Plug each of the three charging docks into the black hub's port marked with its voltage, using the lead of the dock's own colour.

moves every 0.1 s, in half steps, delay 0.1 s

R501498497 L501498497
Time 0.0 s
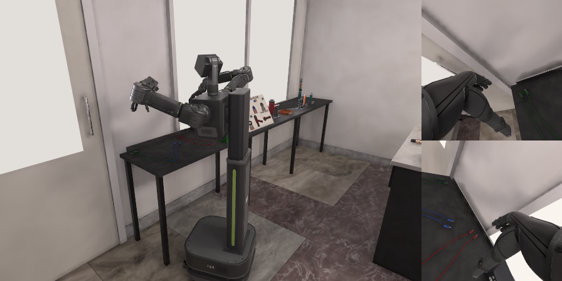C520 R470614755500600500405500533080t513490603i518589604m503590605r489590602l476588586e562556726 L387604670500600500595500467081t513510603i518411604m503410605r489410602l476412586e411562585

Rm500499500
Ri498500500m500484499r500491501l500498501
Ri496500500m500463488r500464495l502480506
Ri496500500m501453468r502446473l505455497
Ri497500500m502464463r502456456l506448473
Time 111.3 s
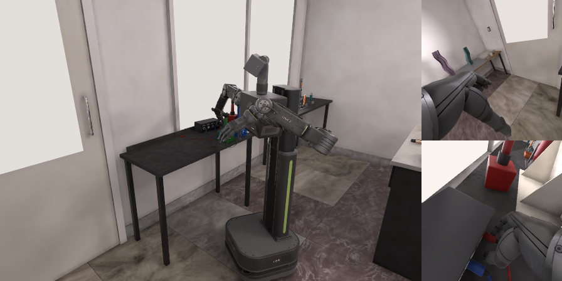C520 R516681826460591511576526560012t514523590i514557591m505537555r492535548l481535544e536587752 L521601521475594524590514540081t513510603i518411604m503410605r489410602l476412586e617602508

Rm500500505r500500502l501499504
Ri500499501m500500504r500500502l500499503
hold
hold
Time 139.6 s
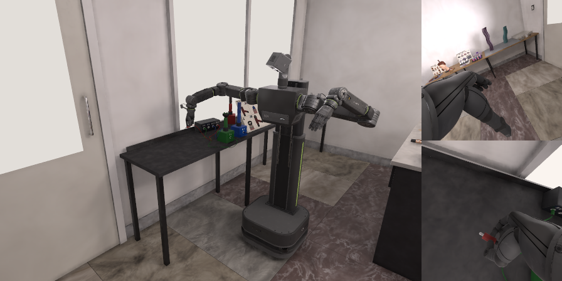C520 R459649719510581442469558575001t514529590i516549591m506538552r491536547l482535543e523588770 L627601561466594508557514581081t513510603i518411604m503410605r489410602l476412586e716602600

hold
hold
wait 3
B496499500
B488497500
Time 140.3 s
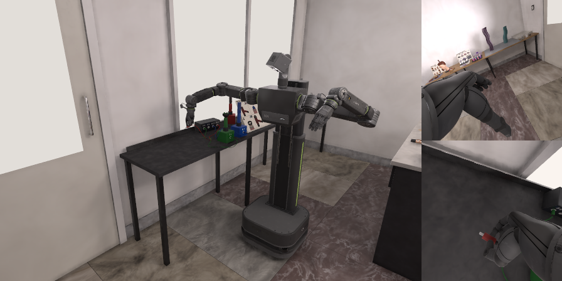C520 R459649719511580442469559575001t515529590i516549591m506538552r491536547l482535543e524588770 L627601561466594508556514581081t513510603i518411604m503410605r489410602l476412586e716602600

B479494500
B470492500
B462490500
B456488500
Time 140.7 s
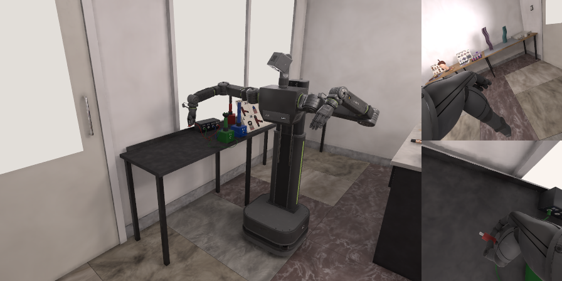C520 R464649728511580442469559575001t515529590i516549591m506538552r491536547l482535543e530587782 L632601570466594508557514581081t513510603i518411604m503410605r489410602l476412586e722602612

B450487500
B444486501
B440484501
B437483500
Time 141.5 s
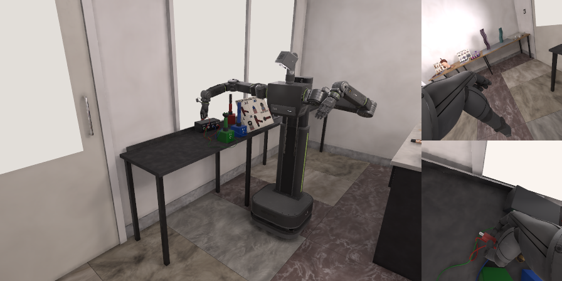C520 R488649776511580441469559575001t515529590i516549591m506538552r491536547l482535543e554588831 L656601619466594507556514581081t513510603i518411604m503410605r489410602l476412586e747602661

B438484501
B442484501
B447485500
B452488500
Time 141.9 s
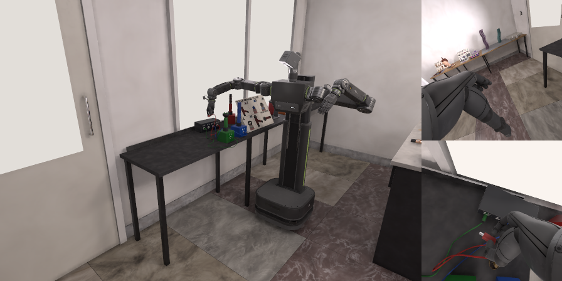C520 R501649801511580441469559575001t515529590i516549591m506538552r491536547l482535543e566588854 L669601644466594507556514582081t513510603i518411604m503410605r489410602l476412586e759602685

B458490500
B466491500
Ri504482486 B474493500
B483495500
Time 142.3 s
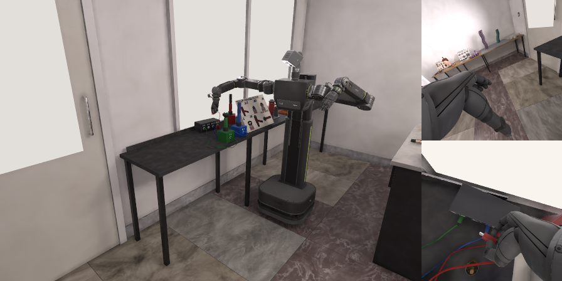C520 R509649817511580441469559575001t515529590i516549591m506538552r491536547l482535543e573588869 L677601660466594507556514581081t513510603i518411604m503410605r489410602l476412586e766602700

B491497500
B494498500
B486494500
B472488500
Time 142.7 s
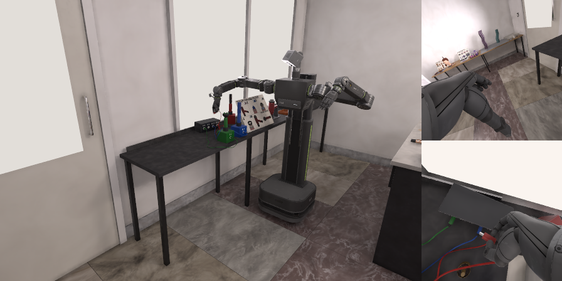C520 R510649820511580442469559575002t515529590i515549591m506538552r491536547l482535543e575588873 L678601663466594508556514582081t513510603i518411604m503410605r489410602l476412586e768602704

B460483500
B452479500
B448478500
B450479500
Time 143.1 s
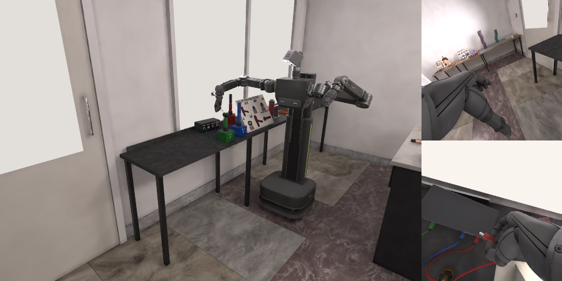C520 R517649841511580441469559575002t515529590i515549591m506538552r491536547l482535543e582587894 L686601683466594507556514581081t513510603i518411604m503410605r489410602l476412586e775602725

B457481500
B467485500
B479491499
hold
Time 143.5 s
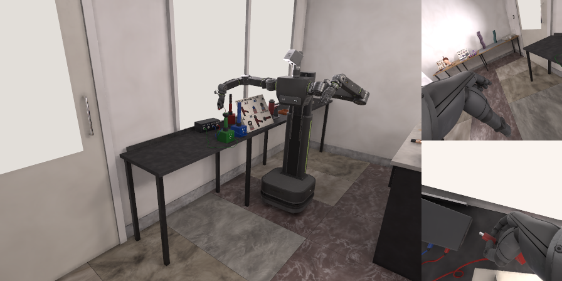C520 R523649859511580441469559575002t515529590i515549591m506538552r491536547l482535543e587588910 L691601701466594507556514581081t513510603i518411604m503410605r489410602l476412586e780602740

hold
hold
hold
hold
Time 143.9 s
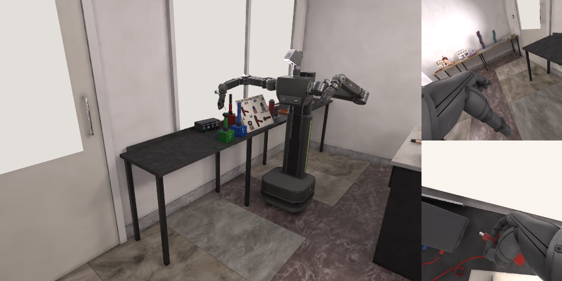C520 R523649858511581442469558575002t515529590i515549591m506538552r491536547l482535543e587588910 L691602700466594508556514581081t513510603i518411604m503410605r489410602l476412586e780602740

R509498496498502505500
R518498481499506512500
R534498463496512521500
R551494456493514529500
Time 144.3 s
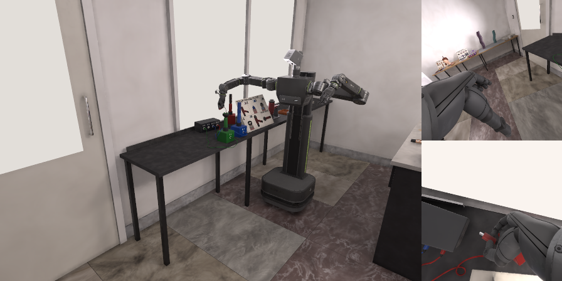C520 R524649857506580441468558575002t515529590i515549591m506538552r491536547l482535543e589587911 L691601701466594507556514581081t513510603i518411604m503410605r489410602l476412586e780602740

R568488461489516535500
R581484471484514538500
R589482485481512537500
R595484497479508531500e594484550
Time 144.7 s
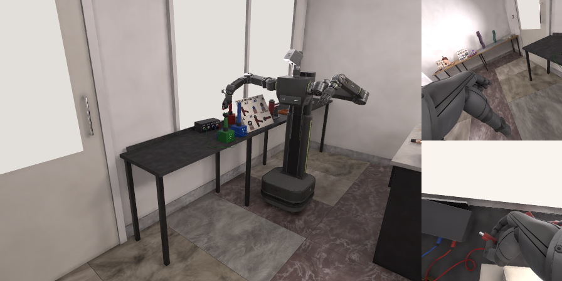C520 R534647851485576437464555575002t515529590i515549591m506538552r491536547l482535543e598583918 L691601701466594508556514581081t513510603i518411604m503410605r489410602l476412586e780602740

R596492510477500521500
R594502520474494509500
R587516529471488500500
R582524538472482491500
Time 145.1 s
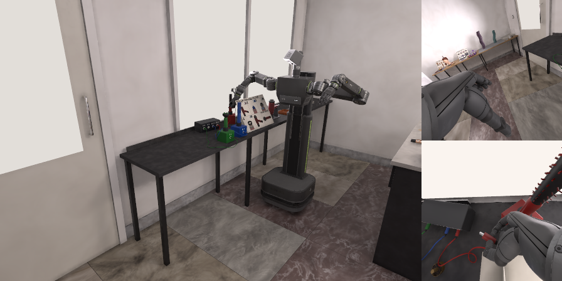C520 R549646852476564427457560568001t515529590i515549591m506538552r491536547l482535543e616581925 L691601701466594508556514581081t513510603i518411604m503410605r489410602l476412586e780601740

R578532542474478485500
R572536549476478480500
R564538555480484478500e552462499
R557542560482492479500e543478499
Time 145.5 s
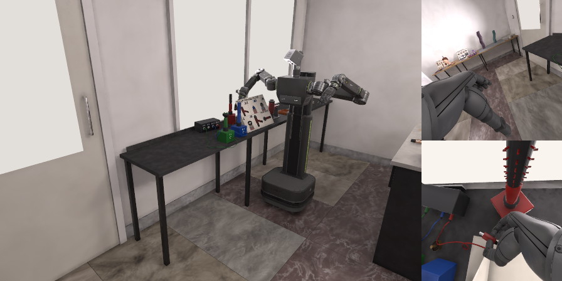C520 R563651858490554416456573552001t515529590i515549591m506538552r491536547l482535543e628574926 L691601701466594507556514581081t513510603i518411604m503410605r489410602l476412586e780602740

R552546563487504480500e532482499
R543548564491516480500e513474494
R535546563496528482500e490460487
R524544559501536482500e468448481
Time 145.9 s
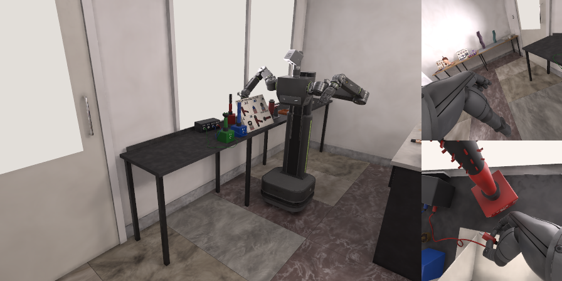C520 R572659869493548413467581547001t515529590i515549591m506538552r491536547l482535543e632570925 L691601701466594507556514581081t513510603i518411604m503410605r489410602l476412586e780602740

R515540554504540485500t502517490i504482485e436440469
R508538549507542486500e410438459
R504540544505542487500e382442445
R503542540503540488500e367456436
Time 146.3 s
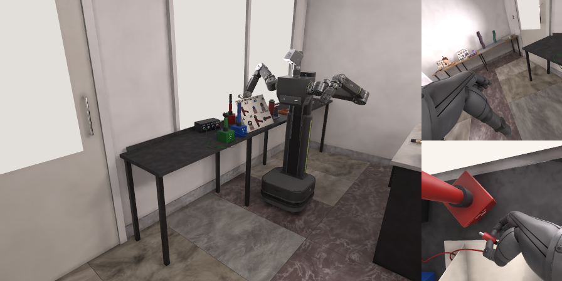C520 R574666878477551417485582555001t515529590i516549591m506538552r491536547l482535543e619560920 L691601701466594507556514581081t513510603i518411604m503410605r489410602l476412586e780602740

R500542535501534488500e381482443
R498540529503526492500e413504462
R495532519502518495500
R497522512
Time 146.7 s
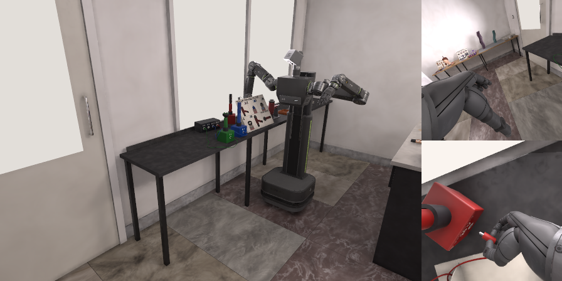C520 R573673883466554423501582557001t515529590i516549591m506538552r491536547l482535543e603559913 L691601701466594507556514581081t513510603i518411604m503410605r489410602l476412586e780602740

hold
hold
hold
R500500500
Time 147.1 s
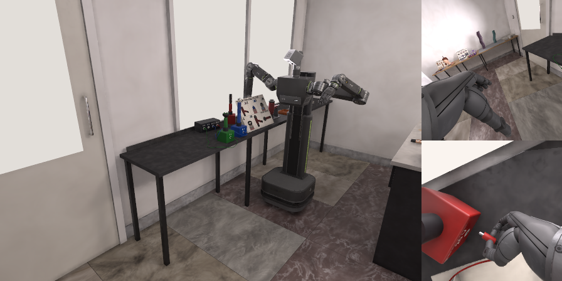C520 R573675884464554424503582557002t515529590i516549591m506538552r491536547l482535543e602560913 L691601701466594507556514581081t513510603i518411604m503410605r489410602l476412586e780602740

hold
hold
R498500496
R494502492
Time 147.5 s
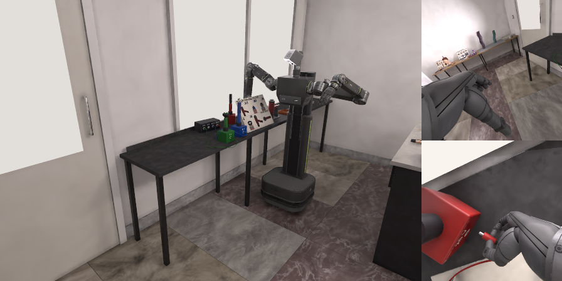C520 R573675884464554424503582557002t515529590i516549591m506538552r491536547l482535543e602560912 L691601701466594507556514581081t513510603i518411604m503410605r489410602l476412586e780602740

R489506485501502502500
R484510479
R482512475
R483514477501502502500
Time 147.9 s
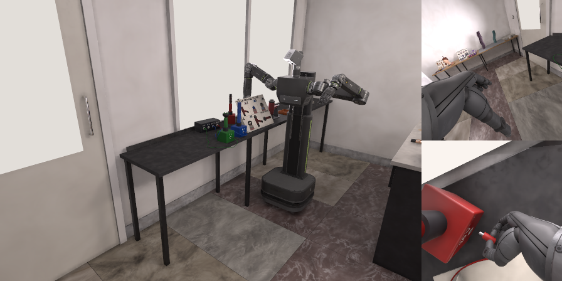C520 R570676881463554425503582557002t515529590i516549591m506538552r491536547l482535543e596561909 L691601701466594507556514581081t513510603i518411604m503410605r489410602l476412586e780602740

R488516483
R493518488
R495516493499500503500
R499512498
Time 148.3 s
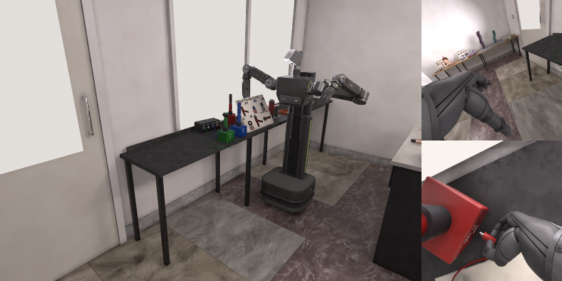C520 R568679879462554425503582558002t515529590i516549591m506538552r491536547l482535543e592564907 L691601701466594507556514581081t513510603i518411604m503410605r489410602l476412586e780602740

R500506500
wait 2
R500500500
R496500502
R494502501502500499500
